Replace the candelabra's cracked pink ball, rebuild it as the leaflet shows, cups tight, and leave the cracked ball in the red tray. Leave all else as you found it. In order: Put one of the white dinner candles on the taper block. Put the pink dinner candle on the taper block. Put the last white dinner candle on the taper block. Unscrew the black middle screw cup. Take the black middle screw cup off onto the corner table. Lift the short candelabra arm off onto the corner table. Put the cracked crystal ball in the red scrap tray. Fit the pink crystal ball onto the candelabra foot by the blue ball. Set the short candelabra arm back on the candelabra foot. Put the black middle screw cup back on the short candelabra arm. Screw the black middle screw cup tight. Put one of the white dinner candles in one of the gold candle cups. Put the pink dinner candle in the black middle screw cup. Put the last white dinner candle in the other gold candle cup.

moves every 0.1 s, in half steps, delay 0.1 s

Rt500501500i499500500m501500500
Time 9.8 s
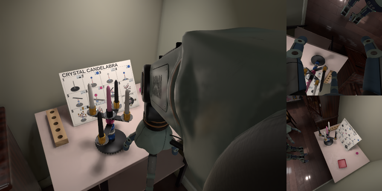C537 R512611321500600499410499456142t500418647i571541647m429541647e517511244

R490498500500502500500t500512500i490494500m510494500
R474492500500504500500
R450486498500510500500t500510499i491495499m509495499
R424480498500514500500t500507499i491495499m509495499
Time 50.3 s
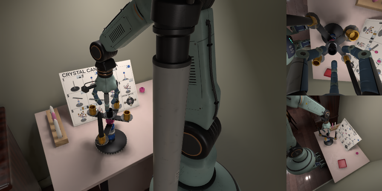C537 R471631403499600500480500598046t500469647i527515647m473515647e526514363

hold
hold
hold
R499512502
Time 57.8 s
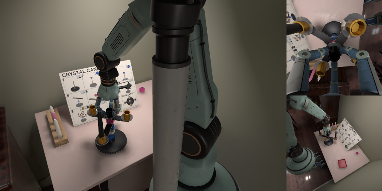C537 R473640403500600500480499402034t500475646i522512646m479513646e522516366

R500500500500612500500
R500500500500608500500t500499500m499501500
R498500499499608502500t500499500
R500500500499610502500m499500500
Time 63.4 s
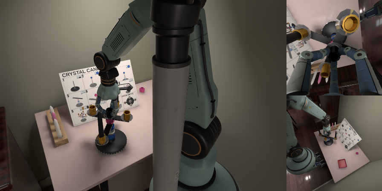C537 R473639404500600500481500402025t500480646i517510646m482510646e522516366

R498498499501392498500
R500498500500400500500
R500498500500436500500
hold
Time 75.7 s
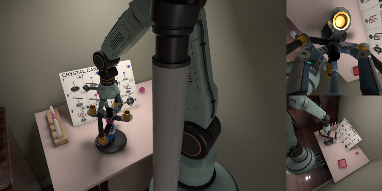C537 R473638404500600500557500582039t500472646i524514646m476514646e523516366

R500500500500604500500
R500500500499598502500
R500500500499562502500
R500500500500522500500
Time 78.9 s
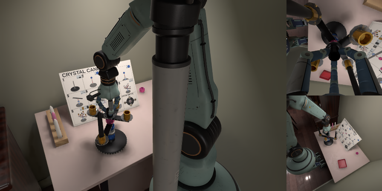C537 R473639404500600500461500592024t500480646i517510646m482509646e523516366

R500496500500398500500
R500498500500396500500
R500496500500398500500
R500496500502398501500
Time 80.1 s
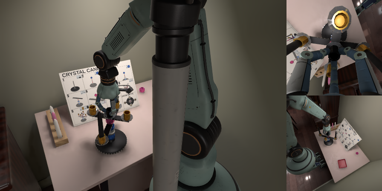C537 R473639404500600499458499409024t500480646i518510646m483509646e523516366

R501496498500398500500
R500500500500398500500
R500500500500404500500
R500500500501440498500
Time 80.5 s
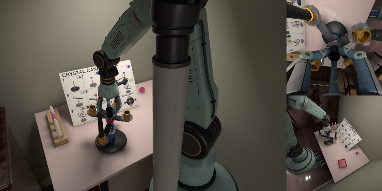C537 R473638404500600500533500406024t500480646i518510646m483510646e523516365

R500500500500480500500
Rt500511495i485490492m515492492
R502500501500500500500t500509497i488492494m512494494
R500496500
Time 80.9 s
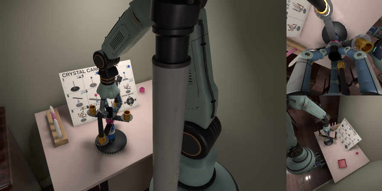C537 R473638403500600500557500418024t500480646i518510646m483510646e523516366

R500484500t500509496
R497472497500502500500
R483466486500508500500
R466468474500516500500
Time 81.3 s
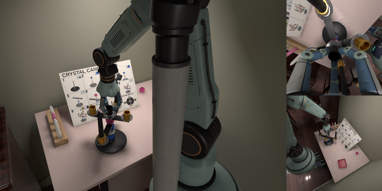C537 R473635403500600500557500418025t500479646i518509646m483510646e525515364

R445490457500520500500
R429516446500522500500
R424534442499522502500t500510495i487493492m513493493
R426542443497520501500t500512494i484491491m515492492
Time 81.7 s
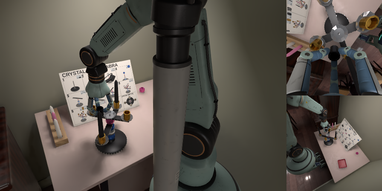C537 R462633395500600501545500411025t500479646i518509646m483510646e521516363

R431550446497520501500t500513494i482490490m516491491
R438560453499522502500t500514494m517490490
R446574458499522502500
R457582465499522502500
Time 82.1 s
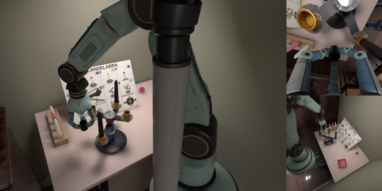C537 R447644383500600500530500405024t500479645i518510646m483509646e507522364

R470592476499522502500
R482598486499520502500
R491600495499520502500
R498596499500518500500
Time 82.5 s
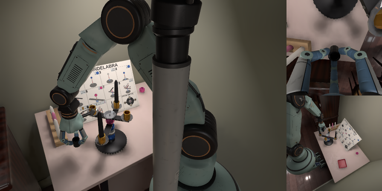C537 R440663377500600500514500401024t500479646i518510646m483509645e491532366

R502584501500514500500
R502568501499512502500
R500548500
R500528500
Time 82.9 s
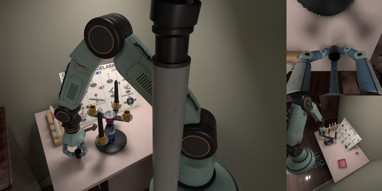C537 R439682377500600500502500400024t500479646i518510646m483509645e481543370

R500512500t500511495i485491492m514492493
R502504501t500509496i488493494m511494494
Rt500510496i487493494m512493494
Rt500509496i488493494m511494494
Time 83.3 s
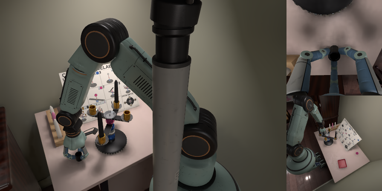C537 R439686377500600500502500400024t500479646i518510646m483509646e479546370

R500502500t500507497i490494495m510495495
Rt500503499i497498499m503498499
Rt500499500i501500500m499500500
Rt500497500i503501500m497502500
Rt500496500i504502500m497502500
hold
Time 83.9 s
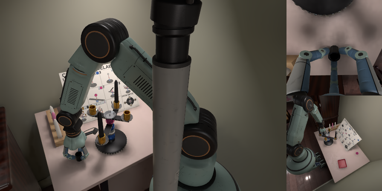C537 R439686377500600500502500400030t500477646i520511646m480511646e479546370

Rt500498500m497502500
Rt500498500i502501500
Rt500498501i501501501m498502501
Ri501501501m498501501
hold
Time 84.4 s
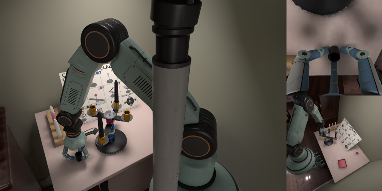C537 R439686377500600500502500400038t500473646i524513647m477513647e479546370

hold
R500484500t500494500i505503500m495503500
R500468500
R500450500500506500500t500496500
R500434500500512500500
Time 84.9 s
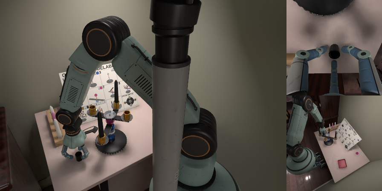C537 R439682377500600500502500400047t500468647i527515647m473515647e480543370

R500418500500518500500
R500404500500522500500
R502398501501524498500
R503396503499524497500
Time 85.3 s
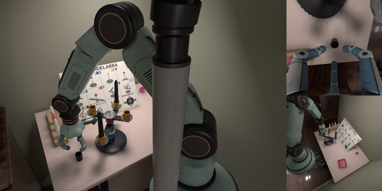C537 R439665377499600500489500401050t500467647i529516647m471516647e490533367

R506400513498526499500
R511404525500526500500
R518412542500528500500
R526422557500528500500
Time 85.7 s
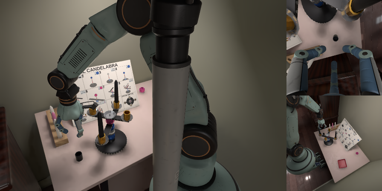C537 R441643380499600500470500404050t500467647i529516647m471516647e504523364

R536440572501528498500
R540458584501526498500
R538480586500526500500
R534498576500526500500
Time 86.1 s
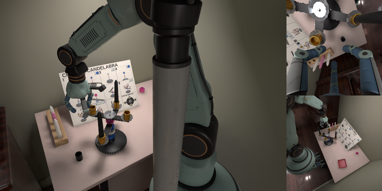C537 R448630395499600500451500413050t500467647i529516647m471516647e514519365

R524514550501522498500
R511524525501514498500
R504518508
hold
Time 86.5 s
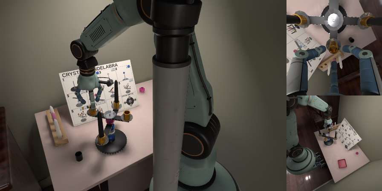C537 R453632406500600500438500422050t500467647i529516647m471516647e514520369

R500500500
hold
R500504500500502500500
R500518500
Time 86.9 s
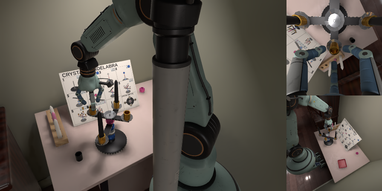C537 R453632407500600500438500422050t500467647i529516647m471516647e514520369

R500532500500500500500
R500538500
R500534500
R500520500
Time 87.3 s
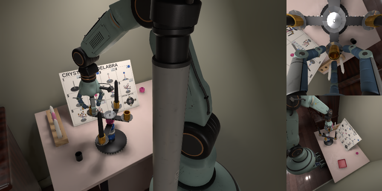C537 R453639407500600500437500422050t500467647i529516647m471516647e511522371

hold
R500500500
hold
Rt500506500i494497500m506497500
Rt500512500i489494500m511494500
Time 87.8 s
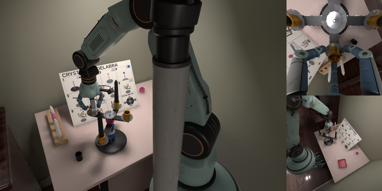C537 R453641407500600500437500422050t500467647i529516647m471516647e510522372

Rt500512500i489494500m511494500
Rt500505499i494496498m506497498
Rt500514494i482490491m518490491
Rt500522488i472484482m527484482
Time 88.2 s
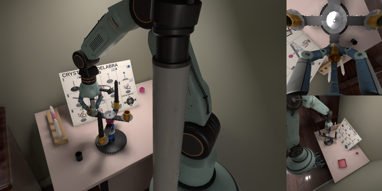C537 R453641407500600500437500422028t500478647i519511647m481511646e510522372

Rt500528484i467481475m532481476
Rt500528483i465480473m533481474
Rt500528483i465480472m534482474
hold
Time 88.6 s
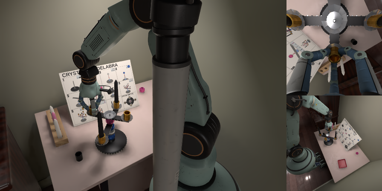C537 R453641407500600500437500422024t500481645i519510646m483509645e510522372

Ri464481472
hold
R498500499499500496500
R498500499499500491500
R497500501498500487500
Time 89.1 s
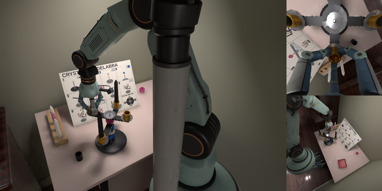C537 R453641407502600500437501422024t500481645i519510646m483510645e509523372

R497500501499500485500
R497498501499500485500
R498496499497500489500
R501490498i463481471m533483476
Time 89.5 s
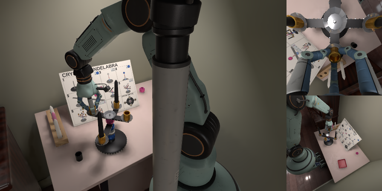C537 R453641407512599498438506422023t500481645i519510646m483509644e505525373

R500484500
R500488500
R500492500
hold
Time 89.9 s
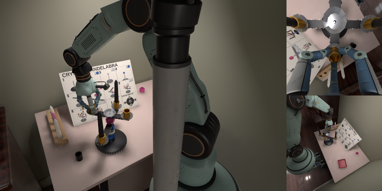C537 R453639407513599498438506422023t500481645i519510646m483509644e505525373

R500498500501500498500
hold
hold
hold
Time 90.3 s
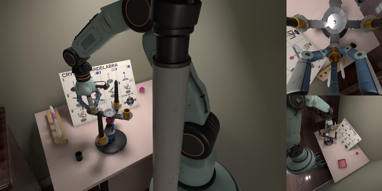C537 R453638407513599498438507422023t500481645i519510646m483509644e505525373

R500498500499500497500m533484477
hold
hold
hold
hold
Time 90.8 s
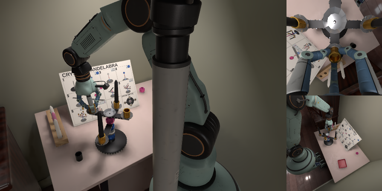C537 R453638407514599498438507422023t500481645i519510646m483509644e505525373

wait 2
R500500500500500500500
R502500501501500503500i462481470m533484478
R502500501501500504500
R502496501499500504500
R500482500499500502500
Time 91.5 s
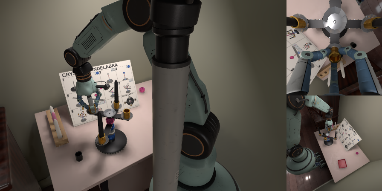C537 R453638407511599498438506422023t500481645i519510646m483509644e506525373

R504468501
R521456500
R544452500
R574468499
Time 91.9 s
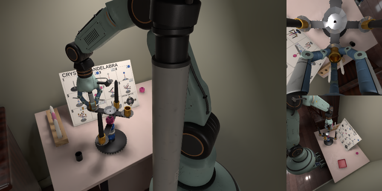C537 R455633407510600498438505422023t500481645i519510646m483509645e510522371

R599488500
R605504507
R605512515
R602514529t501527484i463480469m534485477
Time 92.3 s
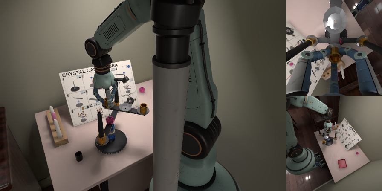C537 R474629407509600498438504422023t500481645i519510646m483509645e523516366

R600514543
R589514556
R581516568
R571528573
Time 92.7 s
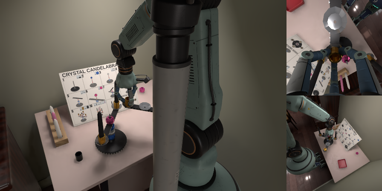C537 R495632416509600498438504422023t500481645i519510646m483510645e530514365

R564546575
R549568562501500496500
R534586545
R519600525
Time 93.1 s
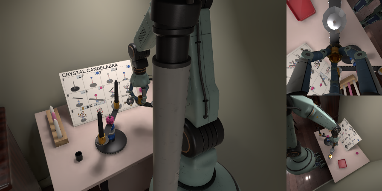C537 R509642431509600497438504422023t500481645i519510646m483510645e527518377

R509606511
R501608504t501526484m533485478
R499608502
R499596502
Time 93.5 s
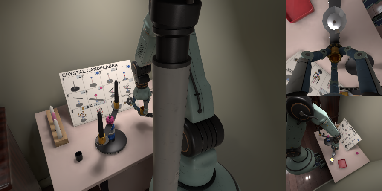C537 R512665434510599497438504422023t500481645i519510646m483510645e521529394

R500580500t501526484i462481468
R499556497
R499534497
R500514500501502503500
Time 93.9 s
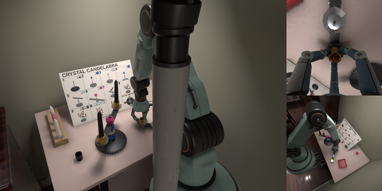C537 R511683434510599498438505422023t500481645i519510646m483510645e516540405

R502502501501502504500
R503502499501500504500
R503502499501500504500
R502502501501500504500
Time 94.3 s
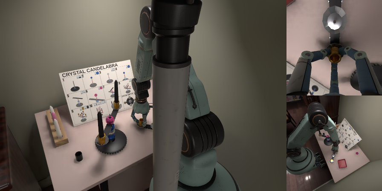C537 R511684434507600498437503422023t500481645i519510646m483510645e516541406

hold
hold
R500502500501500498500
hold
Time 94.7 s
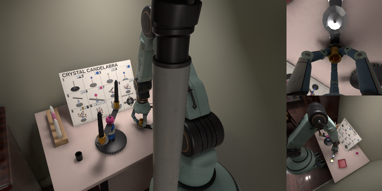C537 R512685434505600499437502422023t500482645i518510646m483510645e517541406

hold
R500502500500500500500t501520489i470485479m526488485
Rt500507497i488494495m510496496
Rt500499500i501500500m499500500
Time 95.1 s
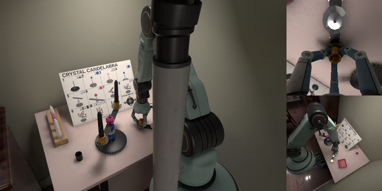C537 R512684434505600499437502422024t500481645i518510646m483510645e517540406

R500502500500500500500t500497500i502501500m498501500
Rt500496500i504502500m496502500
Rt500492500i506503500m494504500
Rt500492501i505503500m494504501
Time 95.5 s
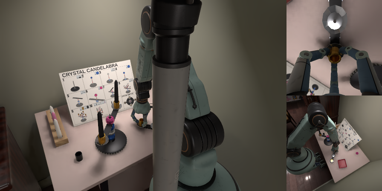C537 R512685434505600499437502422030t500478645i521512646m480511645e517541406

R500500500t500495501
Rm498501501
hold
Rm498501501
hold
Rm498501501
R500498500t500494500i505503500m492505501
R500484500m491505501
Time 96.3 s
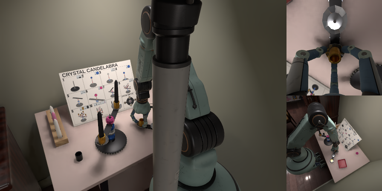C537 R512685434505600499437502422043t500470646i526515646m475514646e517541406

R500468500
R499452496m499501500
R496440486
R486430464499500502500
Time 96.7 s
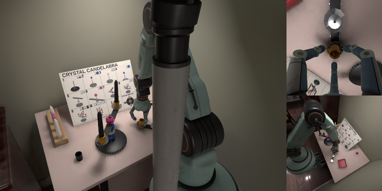C537 R511678434505600499437502422056t500465646i531517646m467519647e519536402

R478422445
R472424430
R468430424499500502500
R459432426
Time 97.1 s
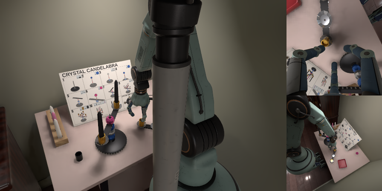C537 R507662423504600499437502422056t500464646i531518646m468519647e522523385

R450432433499500502500
R437432446499500502500
R427432458
R418434474499500504500
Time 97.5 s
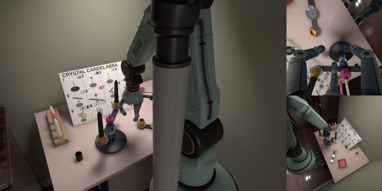C537 R497647409503600500437502422056t500465646i531518646m468519647e527515368

R413444484
R413478489
R423516490499500504500
R453536495
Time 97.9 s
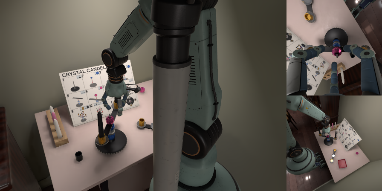C537 R479637404502600501437501422056t500465646i531518646m468519647e526514364

R482538498
R498522499
R500508500
hold
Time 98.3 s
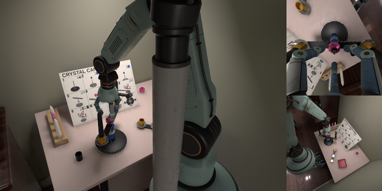C537 R473643404500600500437500422056t500464646i531518646m468519647e520517368

hold
R500510500
R500520500
R501530498
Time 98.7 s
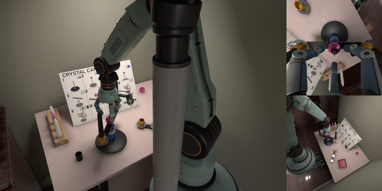C537 R473645404500600500437500422056t500464646i531518646m468519647e520517368

R503536499
R502532501
R500524500
R500512500
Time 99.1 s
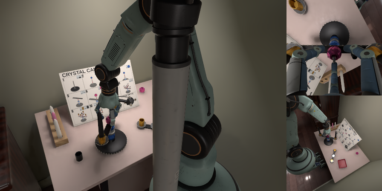C537 R473652404500600500437500422056t500464646i531518646m468519647e516520371

R500504500
hold
hold
Rt500511500i490495500m511493499
hold
